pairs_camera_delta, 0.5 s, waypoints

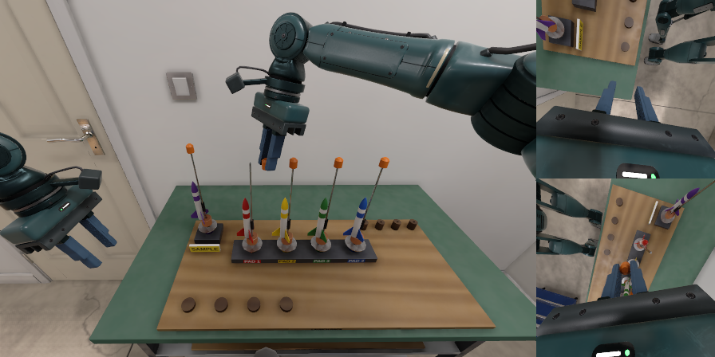R -1 -34 432, -20 87 44, -51 -48 72, 17. L -308 133 396, 28 79 54, -5 57 -82, 34. Base. Head 0 35. Camera 576, 0 -82 -57

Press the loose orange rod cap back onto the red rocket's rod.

R: position x=-4 y=-2 z=+2 rotation rx=+0.4 ry=+0.0 rz=+0.3 grip=-17 | L: position x=-57 y=+29 z=-29 rotation rx=-0.3 ry=-0.1 rz=+0.3
